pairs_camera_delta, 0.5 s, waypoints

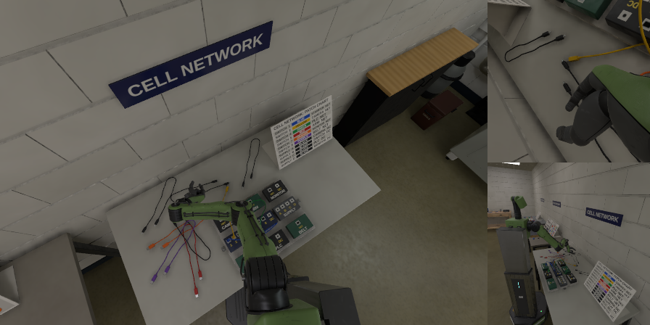R -244 114 1187, -20 -68 70, 71 39 58, 16, tips 15 25 124, 15 69 126, 6 43 74, -10 40 66. Base. Camera 2116, 2 -42 -91

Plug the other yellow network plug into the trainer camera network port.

position x=+120 y=+59 z=+67 rotation rx=-12.8 ry=+28.9 rz=-14.7 grip=-1 thumb thumb_x=+0 thumb_y=+0 thumb_z=+0 index index_x=+0 index_y=+0 index_z=+0 middle middle_x=+0 middle_y=+0 middle_z=+0 ring ring_x=+0 ring_y=+0 ring_z=+0 | base forward=+0 left=+0 turn_left=+0.0
